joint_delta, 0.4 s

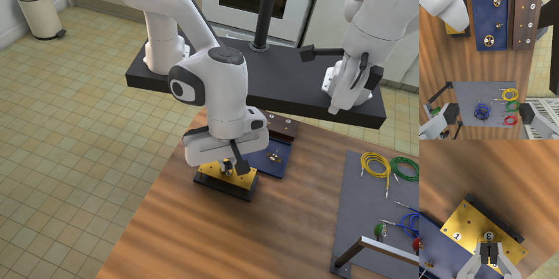R joints -16 37 48 116 -52 32 -143, 598 -22 885, 23 13 -97, 50 -87 0, 2. L joints -5 -18 24 137 13 55 89, 493 185 1071, 5 -9 -99, -97 22 -7, 80. Camera 1030 1 1497, -63 -10 -77, -21 98 4

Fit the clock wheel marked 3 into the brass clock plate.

R502502497499497498502518
